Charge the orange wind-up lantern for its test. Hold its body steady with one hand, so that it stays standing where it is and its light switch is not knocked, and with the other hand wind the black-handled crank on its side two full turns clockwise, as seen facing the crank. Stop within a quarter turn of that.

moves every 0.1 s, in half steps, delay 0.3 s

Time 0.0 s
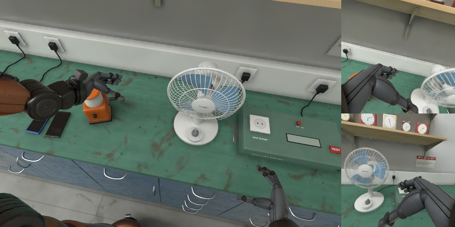C556 R556634283454564562563474573081t513490603i518589604m503590605r489590602e527554205 L464609346584553514526485405081t513510603i518411604m503411605r489410602e400530268

hold
Rt500499500i500502500
Rt500493497i500508496m500505498r500502499
Rt499486493i500514492m500512493r500508496
Rt500482488i500521486m500517488r500515490
Rt500485489i500515489r500516489
Rt500492492i500511491m500511492
Rt500497496i500506494r500508494
Ri500502497
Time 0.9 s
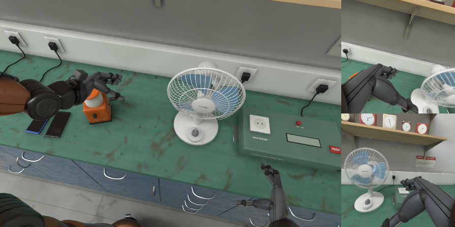C556 R556634283454563562563474573081t512474595i518603597m503603597r489600596e527554205 L464609346583553514526485405081t513510603i518411604m503411605r489410602e400530268

Rm500501499
Rr500501499 Lt506497501i500497499m500499500
Lt531478501i501492497m500492499r500497499
Lt549452489i503479488m500481496r499489496
Lt543430472i504473481m500470487r497477487
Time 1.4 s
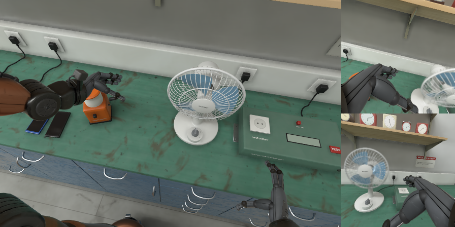C556 R556634283454563562563474573081t512469589i518610590m503611591r489611588e527554205 L464609346583553514526485405081t513510603i518411604m503411605r489410602e400530268

Lt510425460i504477481m500471483r496474483
Lt489446469i502486486m500484489
Lt483471483i501497497m500492493r499492493
Lt493492495i499501501m500498498r500497497
Lt495504504i494522517m500519512r500508507
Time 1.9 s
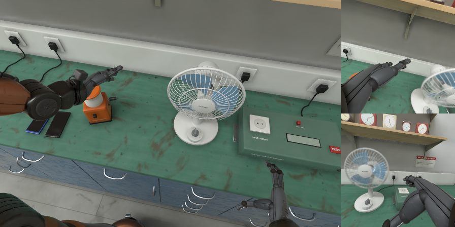C556 R556634283454563562563474573081t513469589i518610590m503611591r489611588e527554205 L464609346583553514526485405040t564433575i522383586m503377592r486385588e400530268

Lt492517510i492550524m500560514r502542517
Lt483529509i494568517m501583487r505577500
Lt474537501i497554506m502566462r505574467
Lt477531495m502532463r503543455
Lt484520494i501511498m501507482
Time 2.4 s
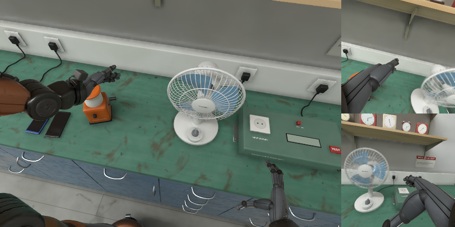C556 R556634283454564562563474573081t512469589i518610590m503611591r489611588e527554205 L464609346584553514526485405000t546426572i515413605m503414605r487406599e400530268

Lt491510496i500503499m500502494
Lt496504498i500503499m500500496
R500504500 L500504500t498502499i500503499
R500516500e500516500 L500516500e500516500
R500532500e499532498 L500532500e499534498
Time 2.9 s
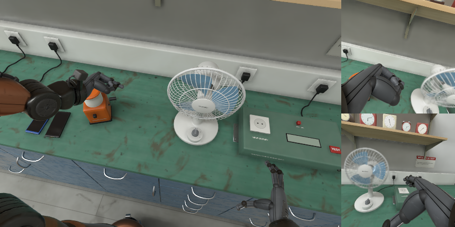C556 R556634283454563562563474573081t513469589i518610590m503611591r489611588e527554205 L464609346583553514526485405000t519462568i514457606m505464565r491466556e400530268

R499544498e500544500 L500544500i500499500e500544500
R500550500e504548502 L500550500e503542508
R500546500e504546502 L499548498e503540505
R500542500e501542502 L500542500i500499501e501540502
R499540498e500540500 L500538500i500499500e500540500
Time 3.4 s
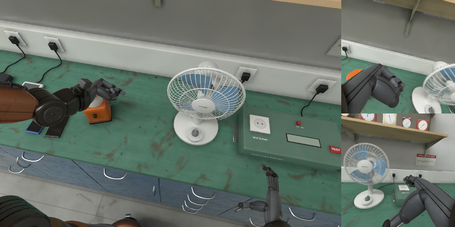C556 R556642283454564562563474573081t513469589i518610590m503611591r489611588e527561206 L464617346584553514526485405000t518463568i515461604m505463562r491466556e401537268

R499538498e500540500 L500538500e500540500
R500536500e499538498 L500538500i500499500e499540498
R500534500e497538500 L500536500i500501500e498540497
R500528500e495534496 L499528498e495540489
R498514501e495520496 L499514498i500501500e495524489
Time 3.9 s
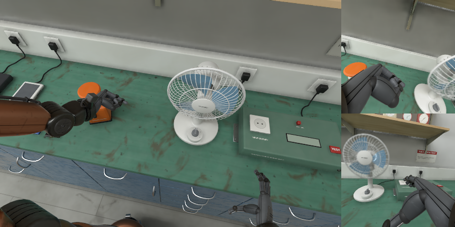C556 R556654283454563562564474573081t512469589i518610590m503611591r489611588e527573206 L465629346584553514526485405000t518463568i515461604m505463562r491466556e401548269

Li500499500
L500498500
hold
hold
R485498506501500502500t500501501i500498502m500497502r500497502 L498500504499506506500i500499501
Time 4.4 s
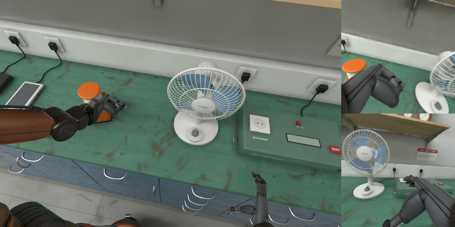C556 R556658283454563562563474573081t512469589i518610590m503611591r489611588e526579205 L464634346584553514526485405000t518463568i515461604m505463562r491466556e400556267

R464498516502500503500t500502502m500499501 L497498510498510511500
R443496526503500505500t500507505i500495503m500497501 L496498515496516515500
R431494530505500507500t500502501i500498501m500499500 L494500519495520521500i499499500
R437494528503500508500t500499500i500500499m500499501 L493498517497516520500
R452496522i500502499 L493500515498512514500
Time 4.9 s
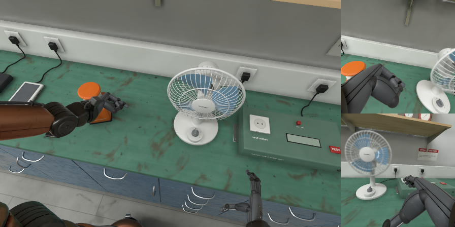C556 R551658286453562563564474572081t513470591i518608592m503609592r489609589e526578206 L464634347581558509521485403000t518463568i515461604m505463562r491466556e399556268

R461498518502500503500 L497502512497510512500e449532532
R463498517503500505500 L498504511497512512500e451534535
R453498524503500505500 L498506511496514515500e456536539
R435496532505500507500 L498506514495520521500
R422496539504500509500 L497508520495524523500
